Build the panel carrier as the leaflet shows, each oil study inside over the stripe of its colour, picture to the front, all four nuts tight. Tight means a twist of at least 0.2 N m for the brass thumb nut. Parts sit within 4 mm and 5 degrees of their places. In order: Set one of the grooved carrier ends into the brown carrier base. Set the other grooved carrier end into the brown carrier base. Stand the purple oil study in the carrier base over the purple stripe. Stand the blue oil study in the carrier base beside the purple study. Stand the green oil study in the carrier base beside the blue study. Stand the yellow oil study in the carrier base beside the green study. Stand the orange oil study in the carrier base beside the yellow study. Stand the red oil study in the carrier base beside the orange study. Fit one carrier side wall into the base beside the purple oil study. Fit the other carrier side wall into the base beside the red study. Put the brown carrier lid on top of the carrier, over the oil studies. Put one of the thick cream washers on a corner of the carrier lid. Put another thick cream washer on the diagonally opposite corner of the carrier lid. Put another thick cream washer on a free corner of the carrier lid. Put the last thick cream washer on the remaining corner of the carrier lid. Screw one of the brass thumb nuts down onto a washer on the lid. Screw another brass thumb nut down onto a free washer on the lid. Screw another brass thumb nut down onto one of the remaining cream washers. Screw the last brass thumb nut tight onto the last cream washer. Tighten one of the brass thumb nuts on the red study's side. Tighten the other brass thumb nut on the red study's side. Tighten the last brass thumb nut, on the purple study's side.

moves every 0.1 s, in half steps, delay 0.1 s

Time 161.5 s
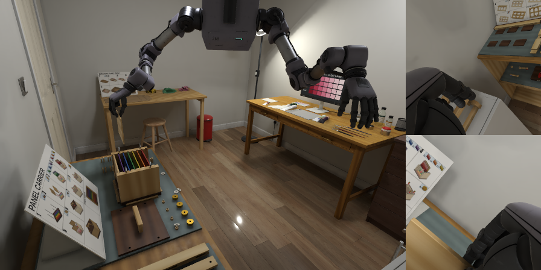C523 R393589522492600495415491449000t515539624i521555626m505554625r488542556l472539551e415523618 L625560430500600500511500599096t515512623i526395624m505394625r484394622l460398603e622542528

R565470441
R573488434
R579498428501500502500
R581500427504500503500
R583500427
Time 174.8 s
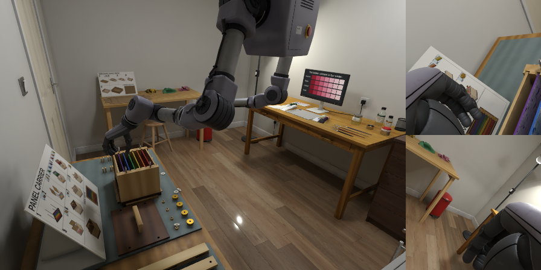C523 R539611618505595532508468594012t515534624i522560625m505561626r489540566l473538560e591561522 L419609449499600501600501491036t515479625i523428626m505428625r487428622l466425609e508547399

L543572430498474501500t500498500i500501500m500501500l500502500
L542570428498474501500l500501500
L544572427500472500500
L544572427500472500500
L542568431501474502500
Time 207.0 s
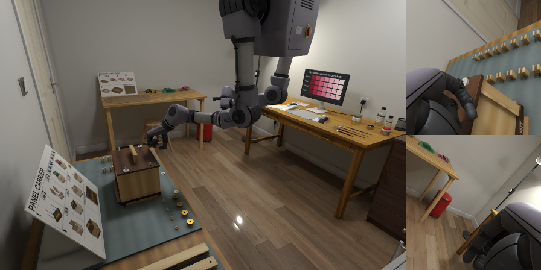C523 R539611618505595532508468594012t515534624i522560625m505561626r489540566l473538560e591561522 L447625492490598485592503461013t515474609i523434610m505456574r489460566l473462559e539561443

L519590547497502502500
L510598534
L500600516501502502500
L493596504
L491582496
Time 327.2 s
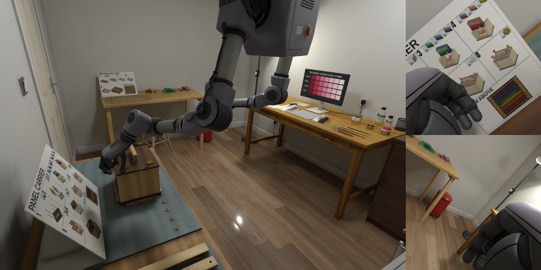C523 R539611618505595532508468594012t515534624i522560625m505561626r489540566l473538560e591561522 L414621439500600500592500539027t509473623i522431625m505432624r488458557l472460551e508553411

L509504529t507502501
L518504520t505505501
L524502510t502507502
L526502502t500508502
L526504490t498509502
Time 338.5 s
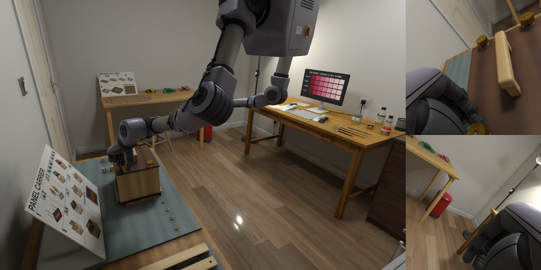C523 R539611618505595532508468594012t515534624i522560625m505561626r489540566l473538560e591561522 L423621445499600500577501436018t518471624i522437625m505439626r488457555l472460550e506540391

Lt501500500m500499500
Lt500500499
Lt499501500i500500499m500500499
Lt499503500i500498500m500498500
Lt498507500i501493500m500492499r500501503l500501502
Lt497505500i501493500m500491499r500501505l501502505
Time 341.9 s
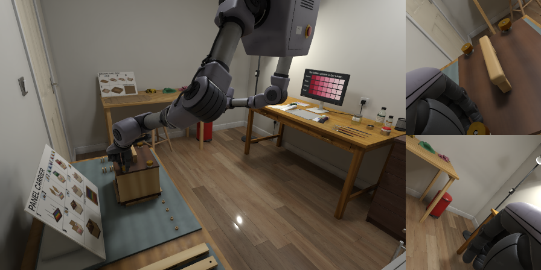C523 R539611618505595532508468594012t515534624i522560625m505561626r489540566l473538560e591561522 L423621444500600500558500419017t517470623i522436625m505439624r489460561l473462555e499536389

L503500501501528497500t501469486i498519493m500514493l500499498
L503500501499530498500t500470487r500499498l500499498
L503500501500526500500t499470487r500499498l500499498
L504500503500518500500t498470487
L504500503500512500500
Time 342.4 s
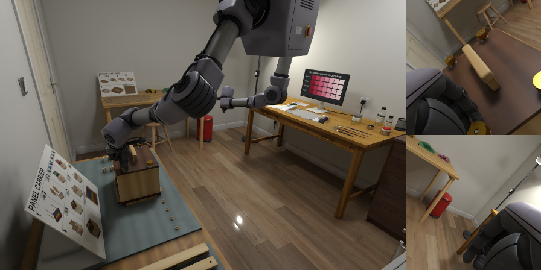C523 R538611618505595532508468594012t515534624i522560625m505561626r489540566l473538560e591561522 L422621444500600500538500408016t519469623i522436625m505440624r488459557l473461552e494534390

L504500503499512498500t497470487m500512494r500499499l500499499
L504500503499512498500
L504500503502510499500
L505500502502510499500t496470487
L504498503500512500500
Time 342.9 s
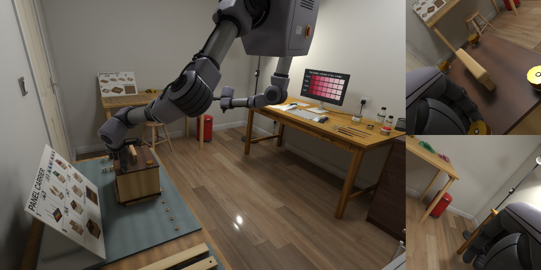C523 R538611618505595532508468594012t515534624i522560625m505561626r489540566l473538560e591561522 L422621444500600500529500404016t519469623i522435625m505440624r488457556l472460551e491534391

L504498503500512500500
L503502501500498500500t495470487
hold
L503500501
Lt495470487
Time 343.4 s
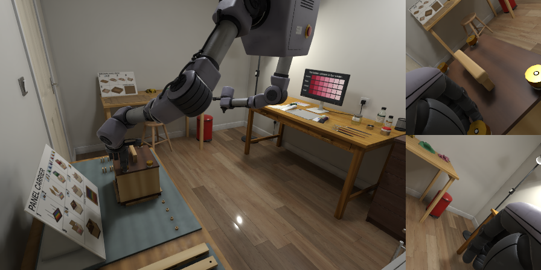C523 R539611618505595532508468594012t515534624i522560625m505561626r489540566l473538560e591561522 L422621444500600500527501404016t517469623i522435625m505440624r488457556l472460551e491534391

hold
Lt497477491i499515495m500509496
Lt499492498i500505499m500503499
L503498501t501500500i500499500m500499500
Lt501500500
L503494501t500500499
L505474502t499500500i500500499m500499500
L511454503t499502500i500497500m500498500
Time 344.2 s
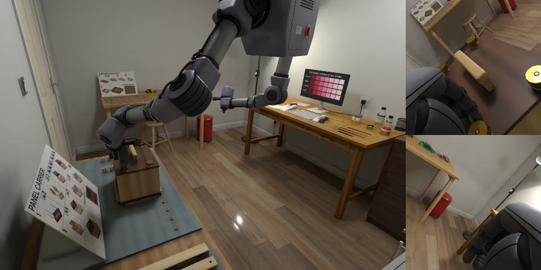C523 R539611618505595532508468594012t515534624i522560625m505561626r489540566l473538560e591561522 L423620444500600501527501404022t518472624i522434625m505437625r488457556l472460551e491531389

L531458515500502500500t499506500i501493500m500492500r500501503l500501502
L554474527t498507500m500491500r500502506l500501504
L578490537499502498500i500497500r500503507l500501505
L584500540499504498500r500501506l500501505
L573516537r500500504l500501504
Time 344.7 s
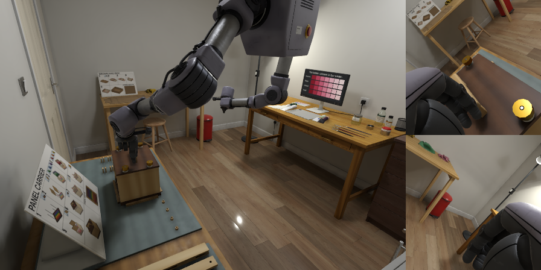C523 R539611618505595532508468594012t515534624i522560625m505561626r489540566l473538560e591561522 L436612450500600499525499403035t516478624i523427625m505429625r489460562l473461555e498527381

L550530525500502500500t499501501m500499501r500500503l500501503
L526538513l500501502
L509540504
L501526502
L500508500
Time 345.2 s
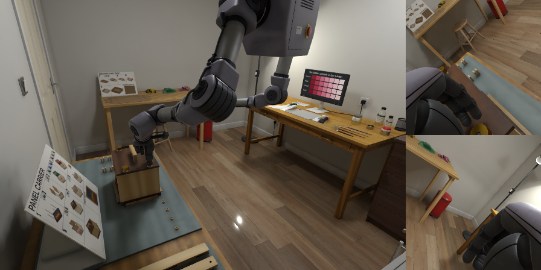C523 R539611618505595532508468594012t515534624i522560625m505561626r489540566l473538560e591561522 L446620455500600500524499403037t515479625i523428625m505427626r489460566l473462559e507536386

L499500498
hold
L500500500500502500500
L500500500500506500500
L498500501503510501500
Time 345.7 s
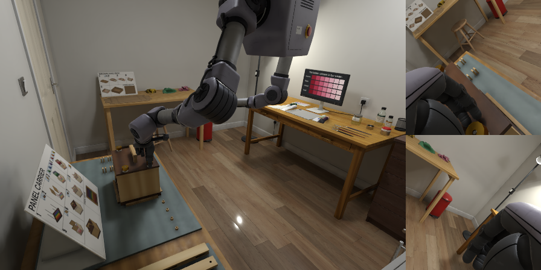C523 R539611618505595532508468594012t515534624i522560625m505561626r489540566l473538560e591561522 L446621455500600500523500403037t515479625i523428625m505427626r489460566l473462559e507537387

hold
L500498500500502500500
hold
L500500500t500496500i500503500m500504500
Lt500494500i500504500m500506500
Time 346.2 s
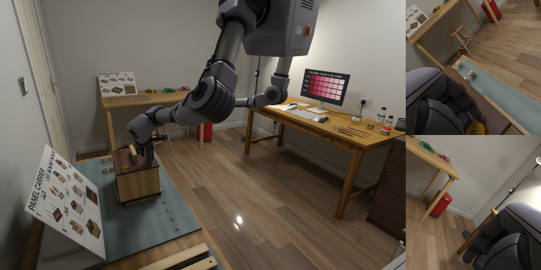C523 R539611618505595532508468594012t515534624i522560625m505561626r489540566l473538560e591561522 L446621455500600500519500402037t515479625i523428625m505427626r489460566l473462559e506536387

Li500504500
Lt500495500i500504500m500506500
Lt500495500i500504500m500506500
Lt500495500i500504500m500506500
Lt500495500i500505500m500501499
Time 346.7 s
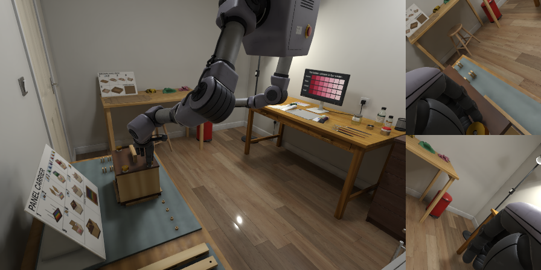C523 R539611618505595532508468594012t515534624i522560625m505561626r489540566l473538560e591561522 L445621455500600500519500402022t515471625i522434625m505435626r489460566l473462559e506536387

Lt500494498i500503499m500505498
Lt502480493i499509497m500511495r500500498l500500498
Lt503474490i499512496m500515494r500500497
L500500500500506500500m500514494l500500497
L501500502500518500500i499513496m500514494r500500497
L501500502500528500500r500500497l500500498
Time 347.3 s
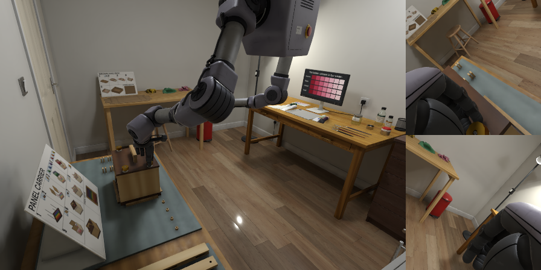C523 R539611618505595532508468594012t515534624i522560625m505561626r489540566l473538560e591561522 L445621455500600500513500401018t515469624i522435625m505437625r489460563l473462556e504536388

L500500500500530500500l500500498
L500500500500528500500t502472488i499514495m500514493r500500497l500500498
L503500501499528498500t501468487i499516495m500516493l500499498
L503500501499530498500t500466484i499518494m500517492r500499497l500499498
L503500501502530499500l500499498
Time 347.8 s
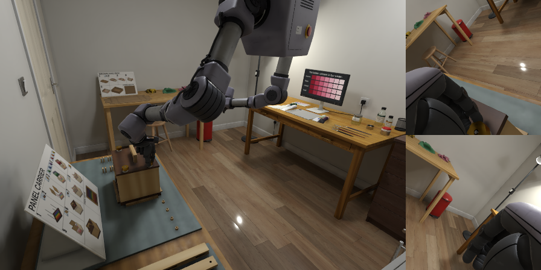C523 R538611618505595532508468594012t515534624i522560625m505561626r489540566l473538560e591561522 L445621455500600500486500401016t519468624i522436625m505439625r489460558l473462553e499537391

L504500500502526499500t499466484l500499498
L504500500499518498500t498466484r500499499
L504500500499512498500
L504500500500510500500
L504500500500512500500r500498499l500499499
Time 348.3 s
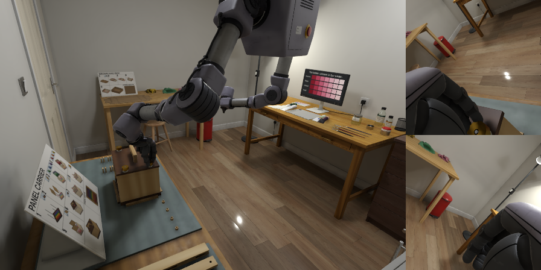C523 R538611618505595532508468594012t515534624i522560625m505561626r489540566l473538560e591561522 L445621455500600501471501404016t519468624i522435625m505439625r488458556l472461551e497538393

L504500500499512498500
L504500500499512498500t497467484
L504500500500510500500
L504500500500510500500
L504500500499512498500
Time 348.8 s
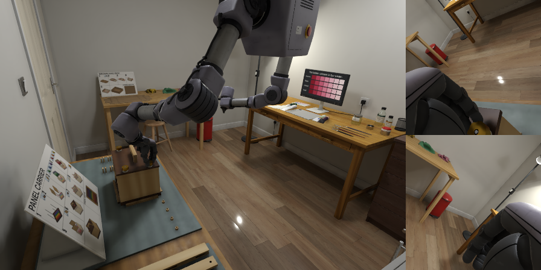C523 R538611618505595532508468594012t515534624i522560625m505561626r489540566l473538560e591561522 L445621455500600501463501407016t519468624i522436625m505438625r488457556l472460550e496539395

L504500500499512498500t496467485
L503500501500512500500
L498500501500514500500
L498500501500522500500
L498500501498528501500t496467484i499515494
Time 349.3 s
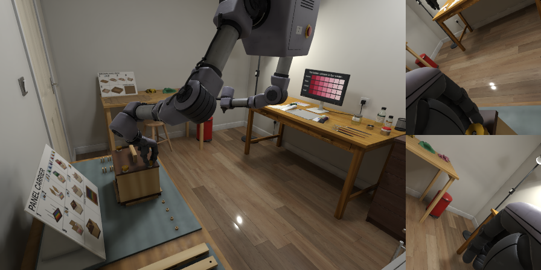C523 R539611618505595532508468594012t515534624i522560625m505561626r489540566l473538560e591561522 L446621455501600501452501412016t517468624i522437625m505437626r488457556l472460550e495541397

L497500502498530501500
L497500502500524500500
hold
L497498504500506500500
L500500500500500500500
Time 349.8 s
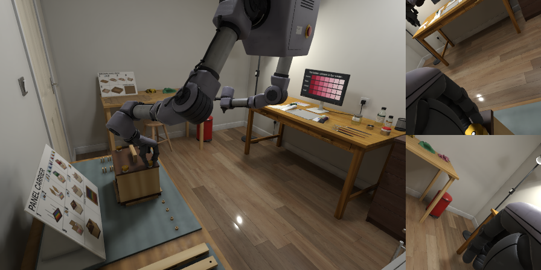C523 R539611618505595532508468594012t515534624i522560625m505561626r489540566l473538560e591561522 L446621455501600500437501423016t517468624i522438625m505437626r488457556l472460550e493543403

hold
L498500501
Lt495467485m500519491
hold
Lt498474489i499512496m500515493
Lt498489497i500505499m500506498
L498498501t500501500i500499500m500500501
Lm500499500
L498494501i500499500
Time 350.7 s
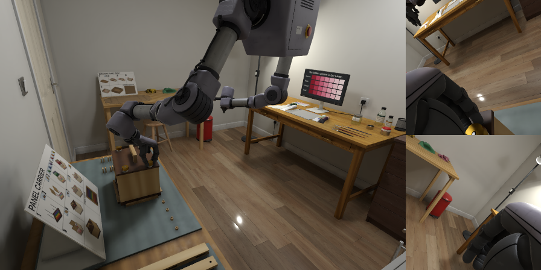C523 R539611618505595532508468594012t515534624i522560625m505561626r489540566l473538560e591561522 L446621455501600501438501422018t518469624i522437625m505436626r488457556l472460550e493543402

L497476506500496500500t499500500m500499499
L493458513500490500500t499501499i500498499m500498499
L488456527500484500500t498506500i501494500m500494500r500501502l500501502
L480468543500478500500t498508500i501491500m500492500r500503506l500501504
L471480559500472500500i501493501m500494500r500503506l500501505
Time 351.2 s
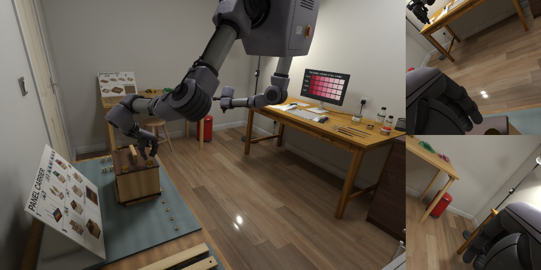C523 R539611618505595532508468594012t515534624i522560625m505561626r489540566l473538560e591561522 L443613459500600500445500416027t517474624i522432625m505432626r488457557l472460551e491540400

L465490570500468500500i500497500r500502507l500501505
L466494574500466500500t499501500r500501505l500501504
L466494574500466500500i500501500l500501504
L463494578501466502500r500500502
L465494577499468503500
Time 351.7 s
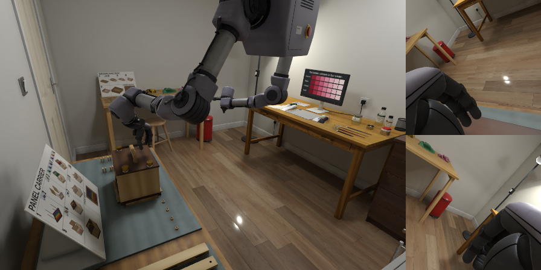C523 R539611618505595532508468594012t515534624i522560625m505561626r489540566l473538560e591561522 L434610479501600500474501404036t515479624i523427625m505427626r489460565l473462559e491549416

L466498574498466501500
L466506571500466500500
L471526559501470502500
L477544545499472503500
L488550527499478503500
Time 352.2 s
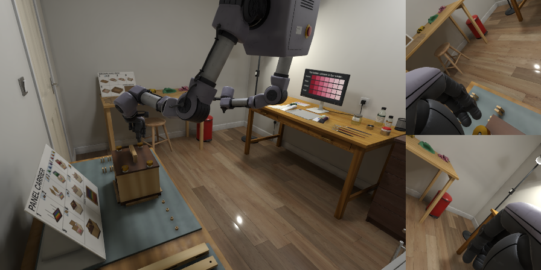C523 R539611618505595532508468594012t515534624i522560625m505561626r489540566l473538560e591561522 L426612497501600500501500400036t515479624i523428625m505427626r489460566l473462559e492554432

L494546515499486503500
L497528504498494501500
L500510500500498500500
hold
L501502497
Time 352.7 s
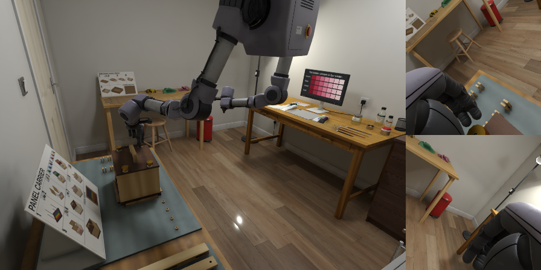C523 R539611618505595532508468594012t515534624i522560625m505561626r489540566l473538560e591561522 L424621501500600500513500401036t515479624i523428625m505427626r489460566l473462559e494556440

hold
L499500498500504500500
L500500496500510500500
L498500497
hold
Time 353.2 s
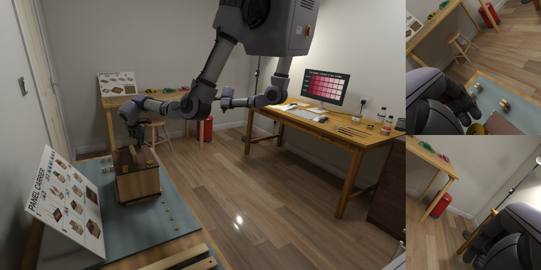C523 R539611618505595532508468594012t515534624i522560625m505561626r489540566l473538560e591561522 L424621500500600500510500400036t515479624i523428625m505427626r489460566l473462559e493555439

hold
Lt500499500i500501500m500502500
Lt500496500i500504500m500505500
Lm500505500
Lt500496500i500504500m500506500
Lt500496500i500504500m500506500
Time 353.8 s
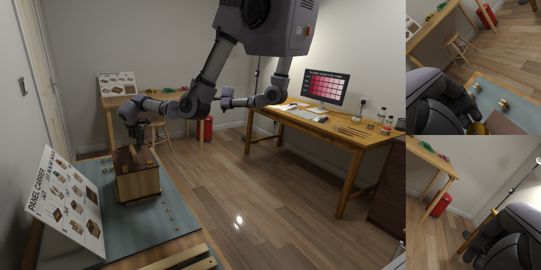C523 R539611618505595532508468594012t515534624i522560625m505561626r489540566l473538560e591561522 L424621500500600500509500400028t515475624i522432625m505432626r489460566l473462559e493555439

Li500504500m500506500
Lt500497500i500504500m500506500
Lt500496500i500504500m500501499
Lt500501500i500505500m500500499
Lt500494499i500502499m500505498
Lt502481494i499508497m500512496r500500498l500500498
Lt503473491i499512496m500515494r500500497
L501500497500502500500t502475491l500500497
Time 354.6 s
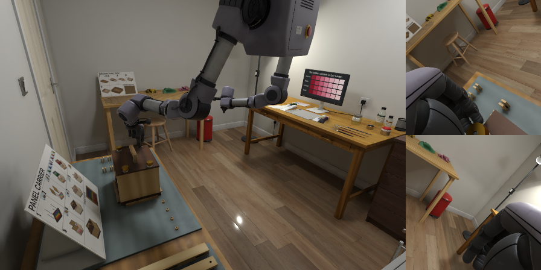C523 R539611618505595532508468594012t515534624i522560625m505561626r489540566l473538560e591561522 L424621500500600500509500400019t515471624i522437625m505437626r489460565l473462558e493555439

L500500500500512500500i499512496m500515494r500500497
L500500500500522500500r500500497l500500498
L500500500500528500500t502473489i499514495m500516493l500500498
L499500498500530500500t502469487i499516494m500517492r500500497l500500498
L499500498500530500500t501466485i499517493m500518491l500500498
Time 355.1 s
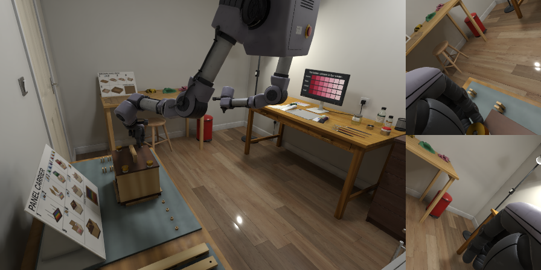C523 R539611618505595532508468594012t515534624i522560625m505561626r489540566l473538560e591561522 L424621500500600500495500400017t517470624i522437625m505438626r489460561l473462555e489554441

L502500499500530500500r500499497l500499498
L502500499500528500500l500499498
L500500500498528501500t499467485r500499498l500499498
L500500500499522498500
L502500499499516498500
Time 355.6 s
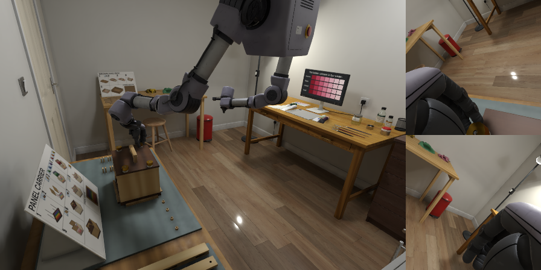C523 R539611618505595532508468594012t515534624i522560625m505561626r489540566l473538560e591561522 L423621500499600500469500405017t518470624i522437625m505439625r488459557l473461552e483551446

L503500498500512500500i499519493m500517492r500499499l500499499
L503500498500510500500
L503500498499510498500
L503500498499510498500
L503500498500510500500
